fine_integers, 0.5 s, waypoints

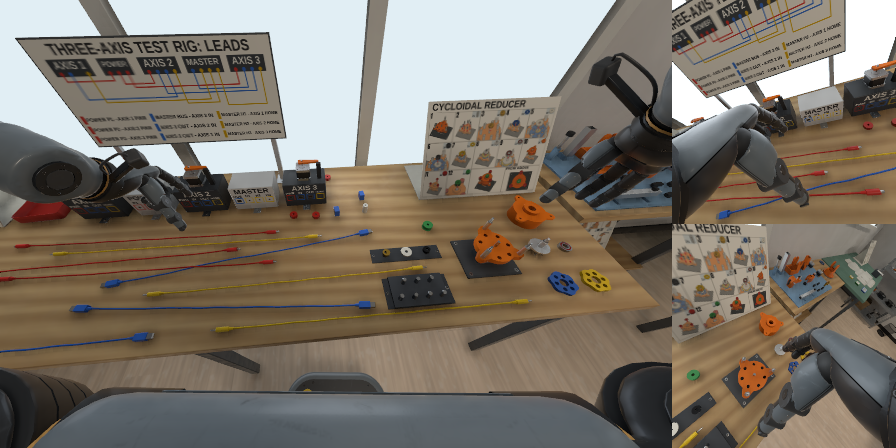R 419 -402 285, -1 25 -97, 41 -88 -23, 96, tips 17 -13 122, 29 106 123, 6 107 125, -18 107 121. L 451 336 208, 5 -25 -97, -91 -40 6, 61, tips 17 8 123, 28 -95 125, 6 -44 75, -13 -40 67. Base. Camera 125 0 559, 62 0 -78, 1 -100 0
41863,-40166,28500,-28271,-6074,-653,9600,1685,-1271,12193,2906,10597,12349,560,10701,12461,-1797,10681,12108,45079,33612,20761,24698,-16011,2637,6120,1703,822,12329,2799,-9529,12539,560,-4369,7532,-1307,-3997,6714,0,0,0

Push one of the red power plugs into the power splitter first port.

41823,-40218,28427,-28298,-6099,-621,9600,1682,-1267,12195,2905,10594,12350,560,10697,12462,-1797,10676,12109,46296,34157,9813,24639,-15913,2707,3127,1721,-1348,10944,2604,-7300,10873,560,-4353,7505,-1288,-3981,6841,1,0,2
